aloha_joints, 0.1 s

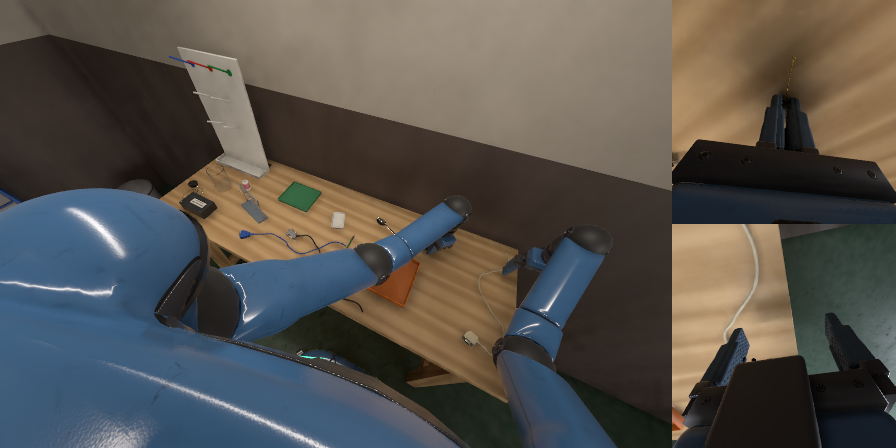R joints 13 36 78 -1 -110 -14, 628 -348 61, 7 -3 -100, 1 -100 3, 94. L joints -28 49 45 0 -94 159, 628 -69 12, 0 0 -100, -74 -67 -1, 8. Torso joints 594. Base. Camera 96 35 713, 54 28 -79, 47 -88 0
[-0.481, 0.858, 0.786, -0.005, -1.642, 2.783, 0.08, 0.232, 0.628, 1.365, -0.012, -1.920, -0.249, 1.00, 0.594, 0.000, 0.000, 0.000]

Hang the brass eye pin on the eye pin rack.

[-0.481, 0.856, 0.787, -0.005, -1.639, 2.784, 0.05, 0.232, 0.628, 1.366, -0.012, -1.921, -0.249, 1.00, 0.594, 0.000, 0.000, 0.000]
